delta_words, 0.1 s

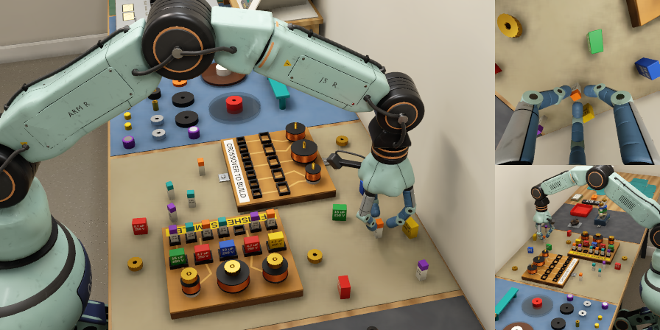R 204 767 779, -1 100 0, 75 1 66, 24, tips 0 -19 146, 17 10 146, -17 10 146. Base. Camera 809, -3 63 78, 100 5 0

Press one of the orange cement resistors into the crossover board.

R down 4 tipaway 0 close 10t500506498i494497497m506496497
